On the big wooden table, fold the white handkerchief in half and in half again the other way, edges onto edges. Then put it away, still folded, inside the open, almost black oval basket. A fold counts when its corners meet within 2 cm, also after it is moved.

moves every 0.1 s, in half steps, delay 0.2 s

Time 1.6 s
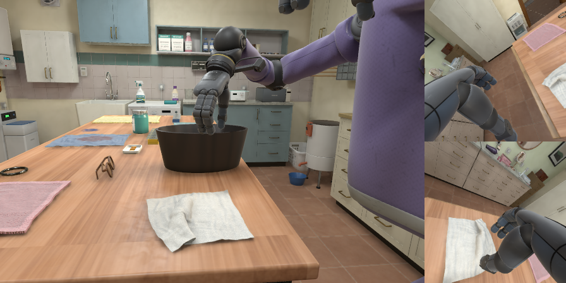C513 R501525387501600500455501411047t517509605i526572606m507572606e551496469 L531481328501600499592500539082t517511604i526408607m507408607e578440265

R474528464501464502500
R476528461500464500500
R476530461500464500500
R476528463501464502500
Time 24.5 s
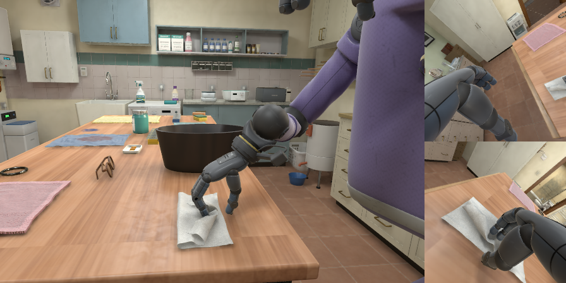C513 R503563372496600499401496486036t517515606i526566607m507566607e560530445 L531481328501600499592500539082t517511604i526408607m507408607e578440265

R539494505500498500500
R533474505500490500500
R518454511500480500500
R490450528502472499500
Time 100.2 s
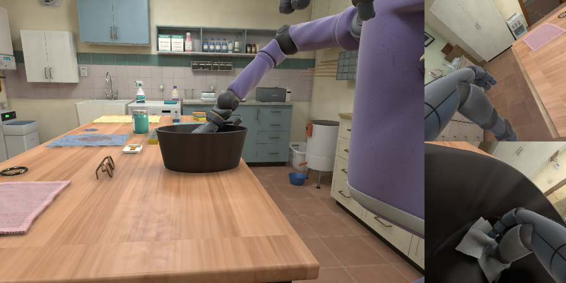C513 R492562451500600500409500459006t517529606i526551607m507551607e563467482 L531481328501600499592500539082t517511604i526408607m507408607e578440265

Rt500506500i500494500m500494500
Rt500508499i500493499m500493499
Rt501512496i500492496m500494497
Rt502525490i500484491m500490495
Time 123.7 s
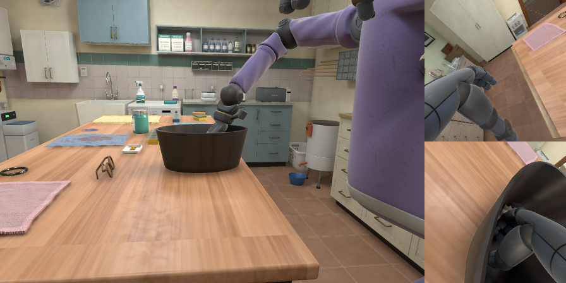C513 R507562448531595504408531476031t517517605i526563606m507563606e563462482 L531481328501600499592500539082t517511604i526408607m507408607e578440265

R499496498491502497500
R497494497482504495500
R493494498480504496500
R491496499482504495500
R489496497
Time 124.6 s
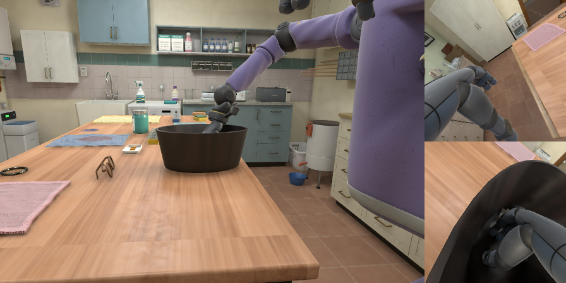C513 R504561447535593489409531474031t517517605i526563606m507563606e562465482 L531481328501600499592500539082t517511604i526408607m507408607e578440265

R499496498498500501500
hold
hold
R499498498
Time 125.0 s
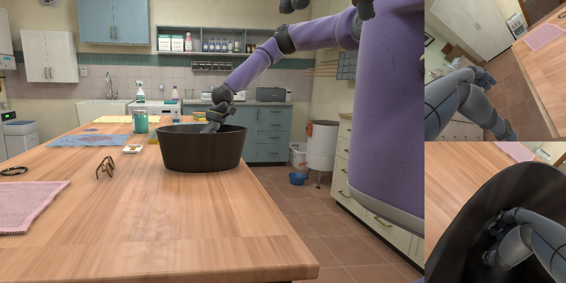C513 R502561447535593489409531474031t517517605i526563606m507563606e562467482 L531481328501600499592500539082t517511604i526408607m507408607e578440265

R496498499
R492496500
R491496499
R493496498
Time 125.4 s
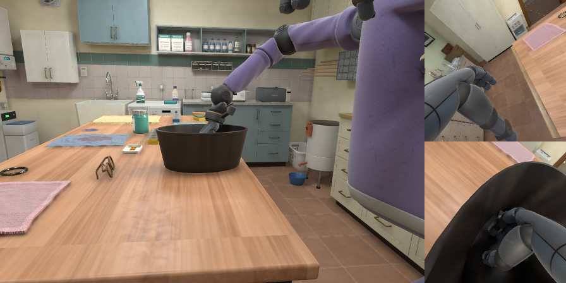C513 R501561447535593488409531474031t517517605i526563606m507563606e561467481 L531481328501600499592500539082t517511604i526408607m507408607e578440265

R493498498
hold
hold
hold
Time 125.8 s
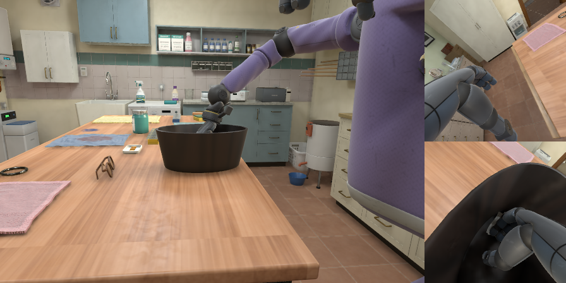C513 R499561447535593488409531474031t517517605i526563606m507563606e561469481 L531481328501600499592500539082t517511604i526408607m507408607e578440265

R504496499507500504500
R503498497514498506500
R503500495518496505500
R503500495516498504500
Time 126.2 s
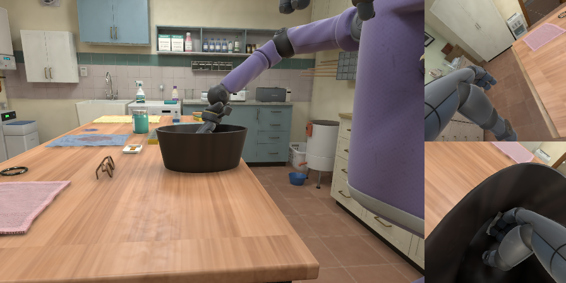C513 R499561447534593490408531474031t517517605i526563606m507563606e561469481 L531481328501600499592500539082t517511604i526408607m507408607e578440265

R501498498509498503500
R501496498
hold
hold
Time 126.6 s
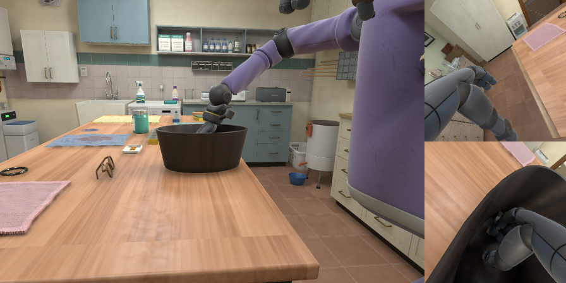C513 R498562447531595501408531476031t517517605i526563606m507563606e560470481 L531481328501600499592500539082t517511604i526408607m507408607e578440265

hold
R504498499
R504500501
R504502501
R504502499
R504500499
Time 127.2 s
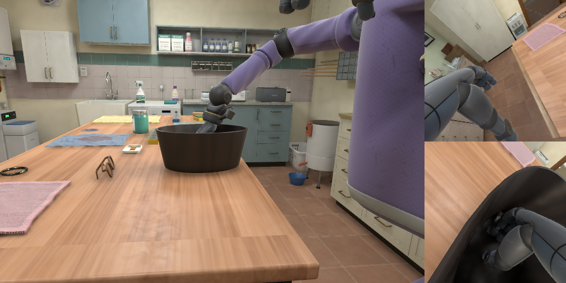C513 R498562446531595501408530475031t517517605i526563606m507563606e560470481 L531481328501600499592500539082t517511604i526408607m507408607e578440265

R504500499
Ri500500501
R504500499
Rm500500501
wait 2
R504494499
hold
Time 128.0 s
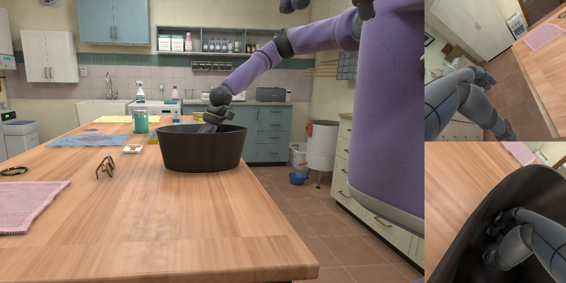C513 R498563447531595501408530475029t517517605i526562607m507562607e560470481 L531481328501600499592500539082t517511604i526408607m507408607e578440265

R498494499504500501500
R493496496507498504500
R494498495507498504500
R497502497505498503500
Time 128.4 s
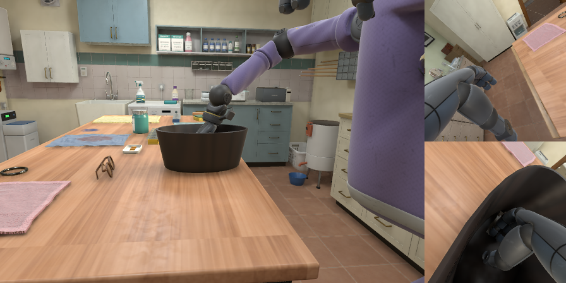C513 R498562447530595503408530476030t517517605i526563607m507563607e560470481 L531481328501600499592500539082t517511604i526408607m507408607e578440265

hold
Ri500501500m500501500
Ri500502500
hold
Ri500503500
R504500499
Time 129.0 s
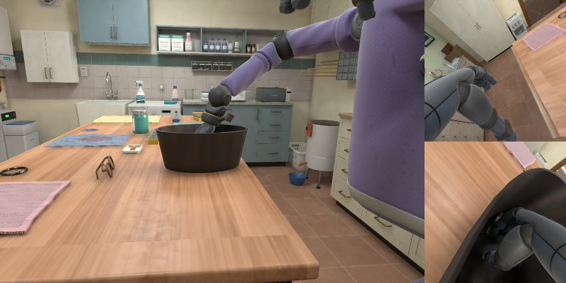C513 R497563446529596506408529475029t517517605i526561606m507561606e560472481 L531481328501600499592500539082t517511604i526408607m507408607e578440265

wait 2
Ri500504500
Ri500504501
hold
Ri500504501
hold
R504500501502500499500i500504501
R509500501502498499500
R513500502500496500500
R516500504499496498500i500504501
R516498504501494498500
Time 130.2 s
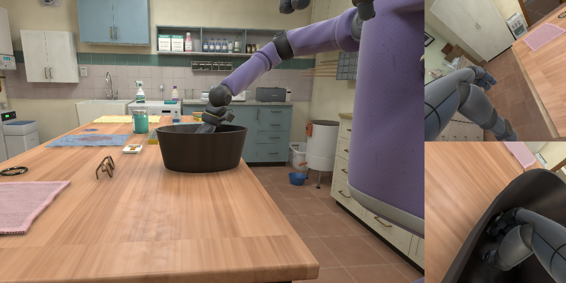C513 R497563446528596507408529475030t517517606i526563606m507563606e560471481 L531481328501600499592500539082t517511604i526408607m507408607e578440265

R516498504502494499500
R516500504500496500500
R516498504500496500500
R516498504502494499500
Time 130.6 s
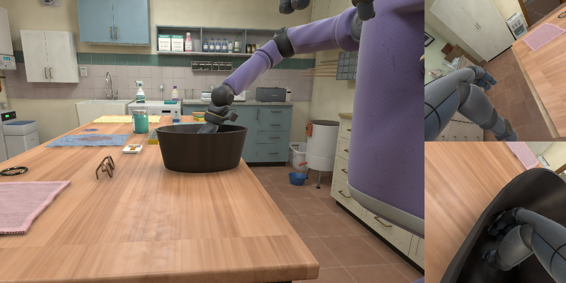C513 R499562447528596508409529471031t517517606i526564607m507564607e561469481 L531481328501600499592500539082t517511604i526408607m507408607e578440265

R516498504502494499500i500502500
R515498502500494500500
R513496502499494498500i500501500
R513496502
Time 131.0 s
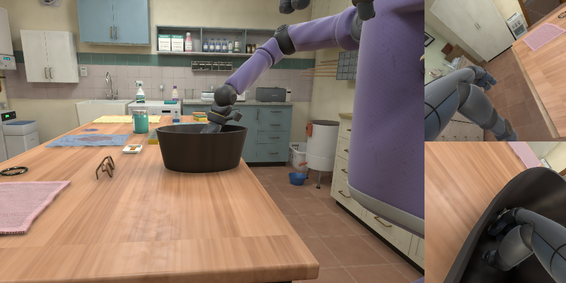C513 R502562448528596510410529468031t517517605i526564607m507564607e561467481 L531481328501600499592500539082t517511604i526408607m507408607e578440265

R514498504500496500500
R515498502501494502500i500499500
R515498502500494500500
R513498502500494500500
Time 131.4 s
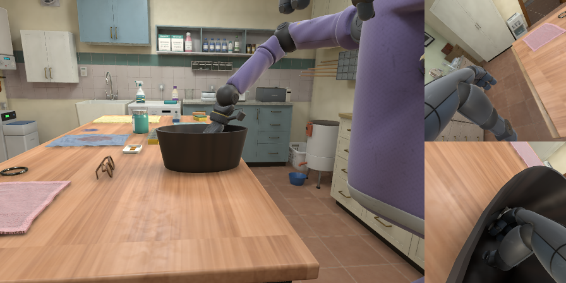C513 R504562449528595510411530464031t517517605i526564607m507564607e562465482 L531481328501600499592500539082t517511604i526408607m507408607e578440265

R511498503
R513498502500496500500
hold
R506498500
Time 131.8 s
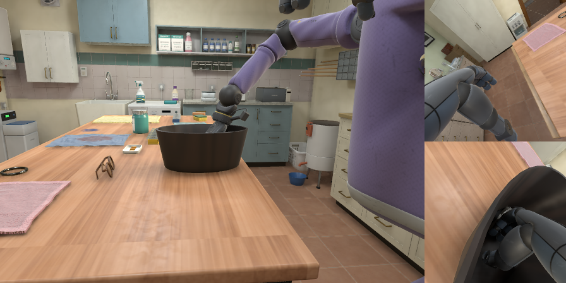C513 R506563450527596511413530461030t517517605i526563607m507563607e562463482 L531481328501600499592500539082t517511604i526408607m507408607e578440265

hold
hold
R502490499
R502478499
R500460500499498502500
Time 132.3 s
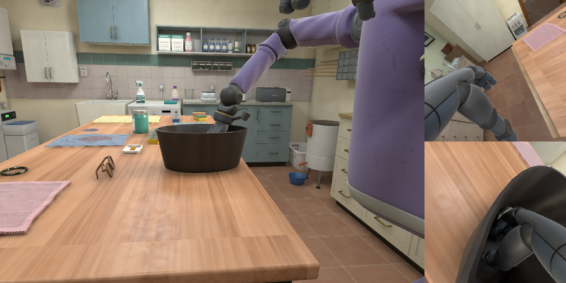C513 R507563450527596511413530460030t517517605i526563607m507563607e563462482 L531481328501600499592500539082t517511604i526408607m507408607e578440265

R501448504497498505500
R499438511492498515500
R496436516484496524500
R494438521481496527500
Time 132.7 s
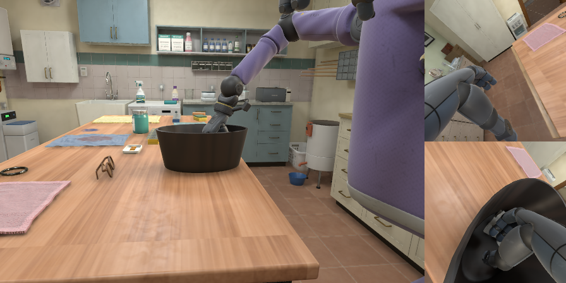C513 R507554451525596510413527459030t517517605i526563607m507563607e564457482 L531481328501600499592500539082t517511604i526408607m507408607e578440265

R494444521485498526500
R498458515489498520500
R500474508493498512500
R501488502
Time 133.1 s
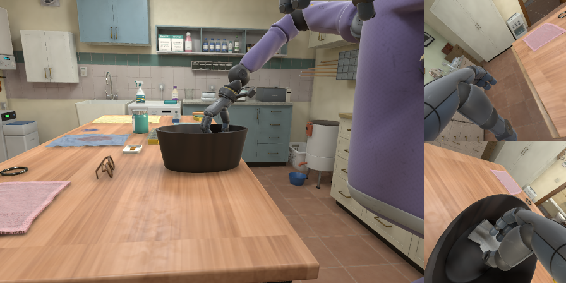C513 R504542455506600498411505455030t517517605i526563607m507563607e573448483 L531481328501600499592500539082t517511604i526408607m507408607e578440265

hold
R504498499500500500500
hold
R504496499
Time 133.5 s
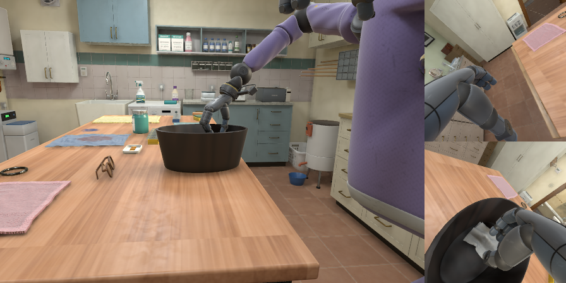C513 R504540455503600496411500454030t517517605i526563607m507563607e578449485 L531481328501600499592500539082t517511604i526408607m507408607e578440265

hold
hold
Rt498488500i500491501m500491501
Ri500485495m500485495
Ri500485495m500485495
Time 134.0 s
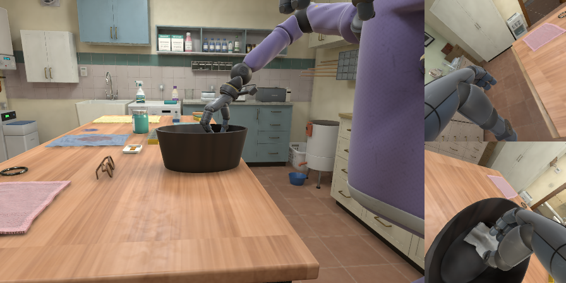C513 R504540455503600496411500454030t517517606i526563607m507563607e578449485 L531481328501600499592500539082t517511604i526408607m507408607e578440265

Ri500486494m500486494
Ri500487492m500487492
Ri500487492m500487492
Ri500488491m500488491
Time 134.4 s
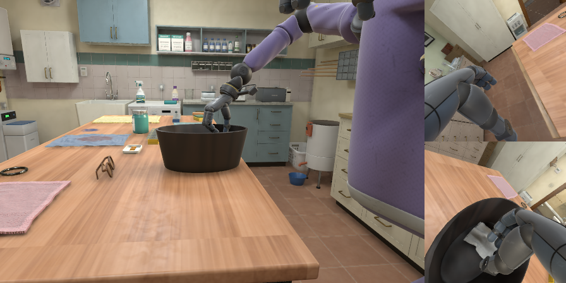C513 R504540455503600496411500454023t515506606i526544601m507544601e578449485 L531481328501600499592500539082t517511604i526408607m507408607e578440265

Ri500489490m500489490
Ri500490489m500490489
Ri500492490m500491489
Ri500495491m500494490
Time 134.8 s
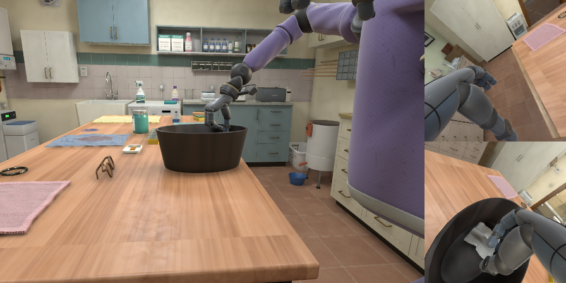C513 R504540455503600496411500454008t515505606i526529589m507529589e578449485 L531481328501600499592500539082t517511604i526408607m507408607e578440265

Ri500498493m500497492
Ri500500495m500498494
R498502494499498498500i500500495m500499494
R490508488m500499495
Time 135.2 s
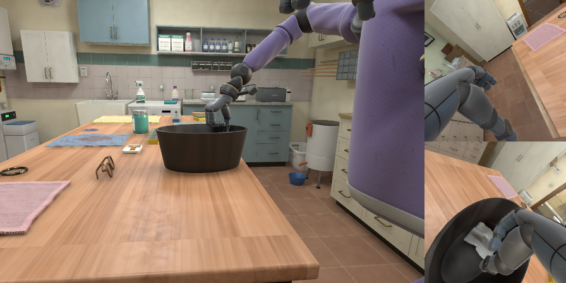C513 R504540455503600496411500454001t515506606i526522578m507522578e578449485 L531481328501600499592500539082t517511604i526408607m507408607e578440265

R480518481499494496500
R473530475498492492500
R470540469498490492500
R473548475498492494500i500501500
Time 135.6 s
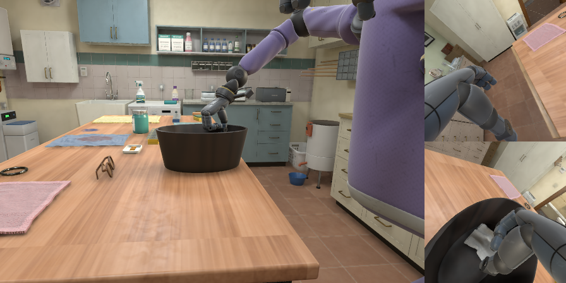C513 R501544452505600495413503451001t515505605i526522573m507522573e575452485 L531481328501600499592500539082t517511604i526408607m507408607e578440265

R485552484
R498550492
R503536497500500500500
R502522499
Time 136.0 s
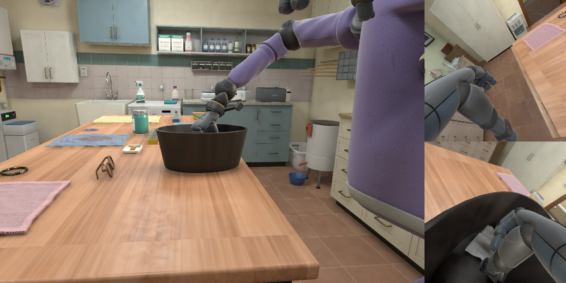C513 R496555448509599494415505447001t515505605i526522573m507522573e566463483 L531481328501600499592500539082t517511604i526408607m507408607e578440265

R502510499
hold
hold
hold
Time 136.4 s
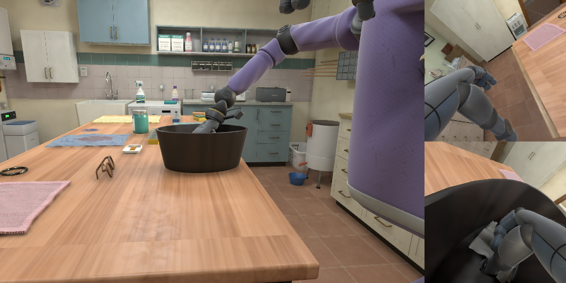C513 R496560448510599494415505447001t515505605i526522573m507522573e564467483 L531481328501600499592500539082t517511604i526408607m507408607e578440265

R504498499
R502504499
R501508498501498502500
R501508498
R504508499t500499500
R504508499
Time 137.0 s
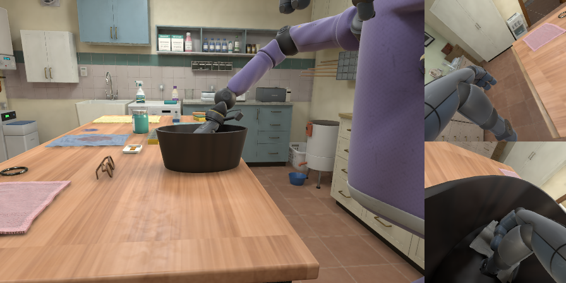C513 R496561447509599494415505447001t515505605i526522573m507522573e563468483 L531481328501600499592500539082t517511604i526408607m507408607e578440265

R502508499t500499500
R502508499t500499500
R504506499t500499500
Rt500499500
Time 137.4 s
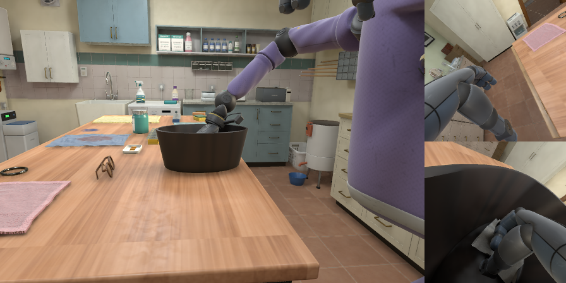C513 R496563447509599494416505447002t514504605i526522573m507522573e563469482 L531481328501600499592500539082t517511604i526408607m507408607e578440265

Rt500499500
Rt500499500
Rt500499500
R499496498t500499500
R494496495t500499500
R490496495502502499500t500499500
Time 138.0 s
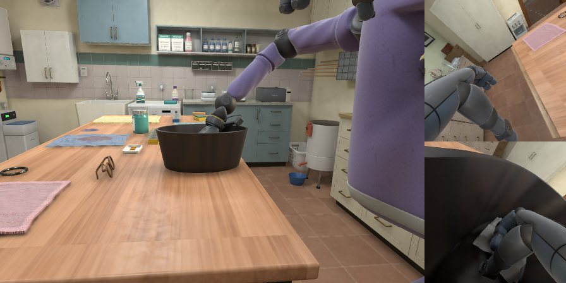C513 R496565447509599494416505447004t514503605i526522573m507522573e562470482 L531481328501600499592500539082t517511604i526408607m507408607e578440265

R488498495t500499500
R488498495t500499500
R488494493t500499500
R489492493499500498500t500499500
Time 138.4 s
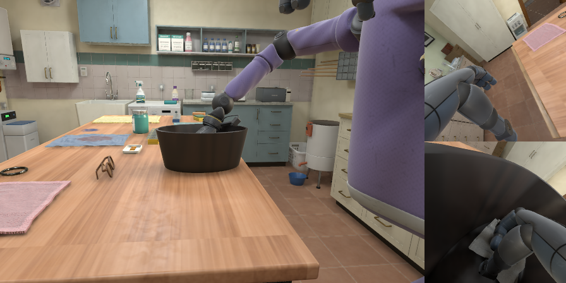C513 R493565447509599495415506447005t514502605i526522573m507522573e561471481 L531481328501600499592500539082t517511604i526408607m507408607e578440265

R490488495t500499500
R493486498500500500500
R496484499t500499500
R498480499
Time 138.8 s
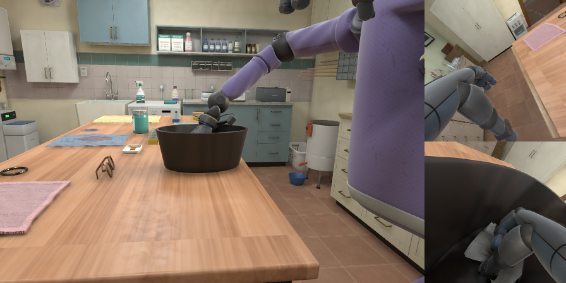C513 R491564446510599495415506447005t514501606i526522573m507522573e560473481 L531481328501600499592500539082t517511604i526408607m507408607e578440265

R498480499
R499482498
R499484498
R499486498
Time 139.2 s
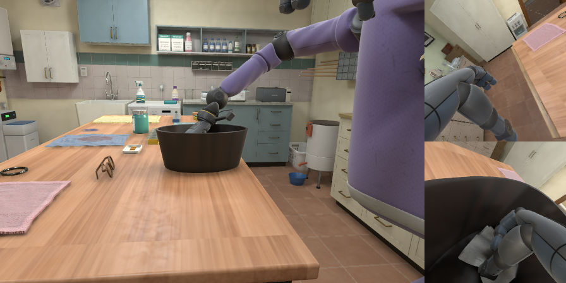C513 R489560446510599495415506447006t514500606i526522573m507522573e560472481 L531481328501600499592500539082t517511604i526408607m507408607e578440265

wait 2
R504498499
hold
R504494499
R504486501
R507470502
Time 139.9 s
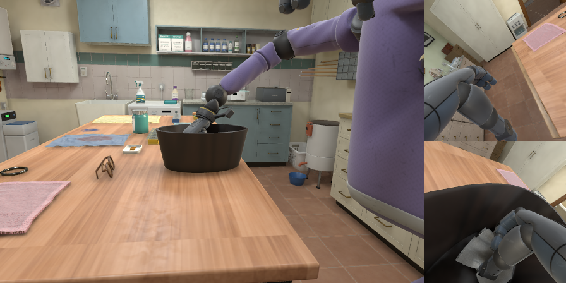C513 R489559445510599495415506447006t514500606i526522573m507522573e561471481 L531481328501600499592500539082t517511604i526408607m507408607e578440265

R509454501
R510444505498500507500
R512440507495498516500
R515442508493498525500
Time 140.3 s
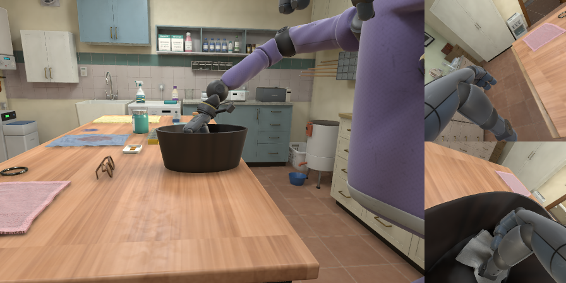C513 R490555446510599495415506447006t514500606i526522573m507522573e563468482 L531481328501600499592500539082t517511604i526408607m507408607e578440265

R517446507491498532500
R517452507491500532500
R515458508492500528500
R515462508493500525500
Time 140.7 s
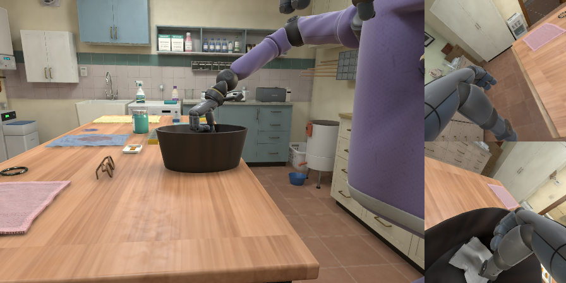C513 R492542448493599490416489446006t514500606i526522573m507522573e572459485 L531481328501600499592500539082t517511604i526408607m507408607e578440265

R516466510493498525500e558532514
R519468513493498525500e562540510
R522472516491498526500e565550507
R525480522492498528500e572566503
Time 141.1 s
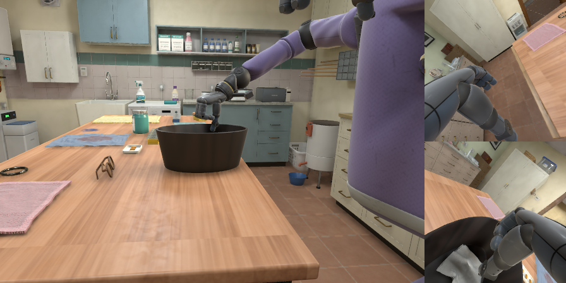C513 R494534450474595484421469448006t514500606i526522573m507522573e585463488 L531481328501600499592499539082t517511604i526408607m507408607e578440265

R529486527492498528500e575582494 Le500500500
R529492527491498526500e569590485
R528496525492500523500e560588478
R522498518495500518500e545568478
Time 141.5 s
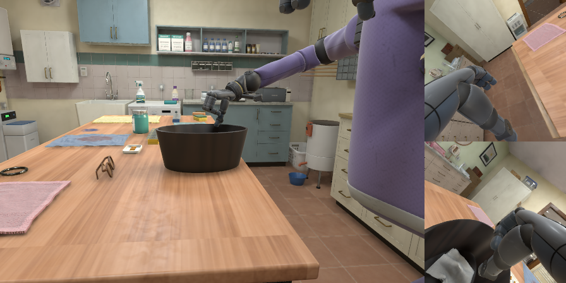C513 R498529454455587478429451449006t514500606i526522573m507522573e601476489 L531481328501600499592500539082t517511604i526408607m507408607e578440265

R516498510497498511500e524548482
R508496506498498507500e512526490
R503496503499500502500
R502496499
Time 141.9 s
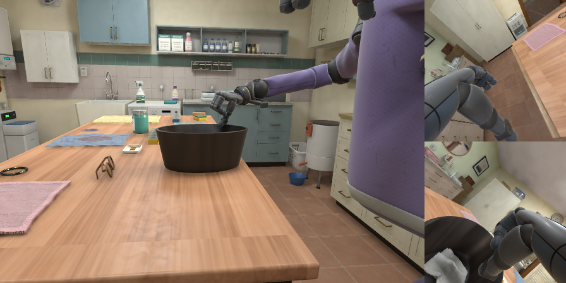C513 R502529458444579474437439451006t514500606i526522573m507522573e611491485 L531481328501600499592500539082t517511604i526408607m507408607e579440265

hold
hold
hold
R501496496501500498500
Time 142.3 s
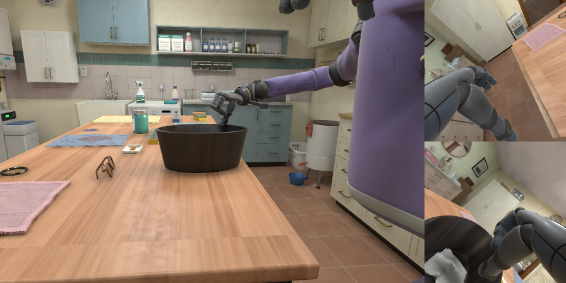C513 R502529459443578473438438452006t514500606i526522573m507522573e611492484 L531481328501600499592500539082t517511604i526408607m507408607e578440265

R498498494502500493500e487488506
R493498490504500486500e478476511
R488498487506500479500e462454518
R484498482509500474500
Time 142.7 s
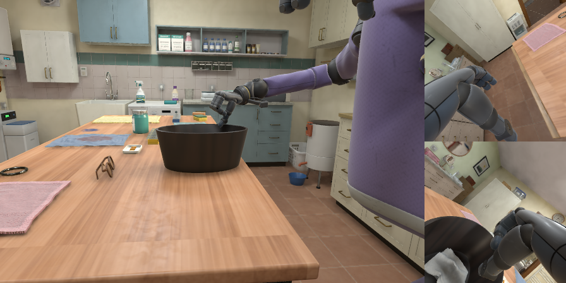C513 R501529458446580474436441451006t514500606i526522573m507522573e610491485 L531481328501600499592500539082t517511604i526408607m507408607e578440265

R481500479510500470500
R480500477510500470500
R480502477510500470500
R482508476510500470500
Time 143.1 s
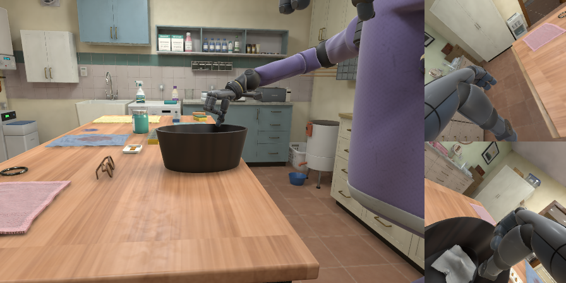C513 R498530455462590479427456448006t514500606i526522573m507522573e600476489 L531481328501600499592500539082t517511604i526408607m507408607e578440265

R484520476510500470500
R489538476509502468500
R496556478509504468500
R499566484510504470500
